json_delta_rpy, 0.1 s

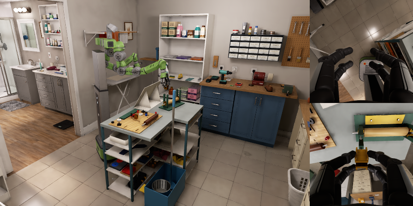R 470 -575 277, 9 -24 -97, 93 36 0, 23, tips 19 -18 146, 18 20 146, -18 20 146, -18 -19 146. L 484 201 266, 26 0 -97, 0 -100 0, 38, tips 18 27 147, 18 -27 147, -18 -28 147, -18 27 147. Base. Camera -668 -2449 896, 44 83 -35, 88 -47 1

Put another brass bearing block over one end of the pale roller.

{"right": {"grip": 0.07}}
